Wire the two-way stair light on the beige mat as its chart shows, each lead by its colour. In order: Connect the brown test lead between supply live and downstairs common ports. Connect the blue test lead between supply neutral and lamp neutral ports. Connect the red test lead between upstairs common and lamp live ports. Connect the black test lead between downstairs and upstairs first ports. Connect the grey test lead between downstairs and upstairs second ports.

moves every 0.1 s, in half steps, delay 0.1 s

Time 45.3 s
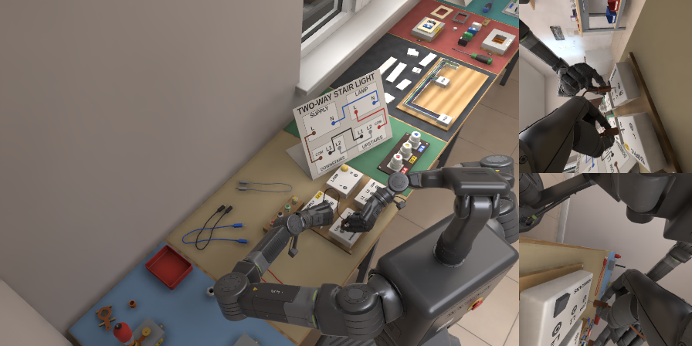C551 R564823450416553511488501401001t516535625i516558626m506545563r490543556l478542551e680776466 L545821465513557582401504513001t515466624i517445625m507455562r490458556l478458551e476774367

hold
hold
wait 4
R499498498 L499498498
Lt503482494i502516493r500499500
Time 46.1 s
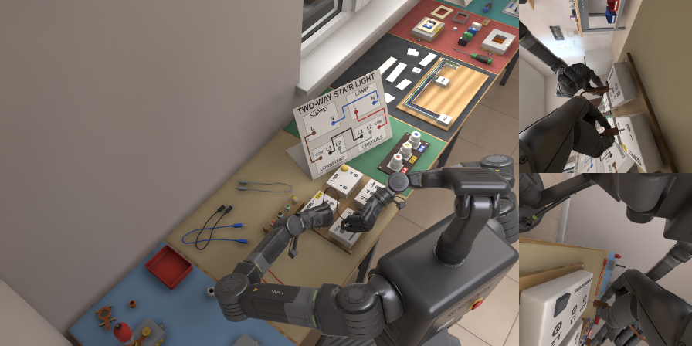C551 R564823451416553511488501401001t516535625i516558626m506545563r490543556l478542551e680776467 L545822465512557582401503513001t515466624i517445625m507455562r490458556l478458551e476774367

hold
hold
hold
hold
R502502499494500498500 L501504498498500499500
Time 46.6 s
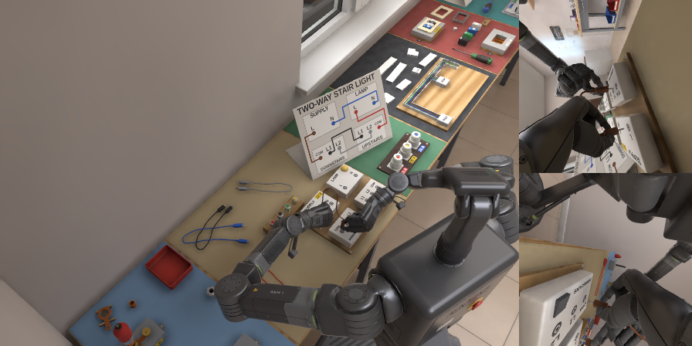C551 R564823451416553511488501401001t516535625i516558626m506545563r490543556l478542551e680776467 L544822465512557582401503513001t515466624i516445625m507455562r490457556l478458551e476774367

R505504497491500495500 L499508498
R504504499 L501508498498500499500
R501502498497500497500 L501504498
R501504498 L501504498
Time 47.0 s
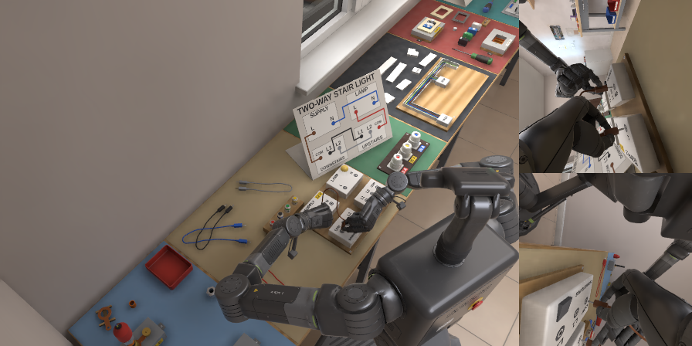C551 R564824450417555509488498401001t516535625i516558626m506545563r490543556l478542551e680777466 L544824465513557581401504513001t515466624i516445625m507455562r490457556l478458551e476775367

R501504498 L501504498
R501506498 L501504498
R499506498 L501504498
R499508498 L501508498
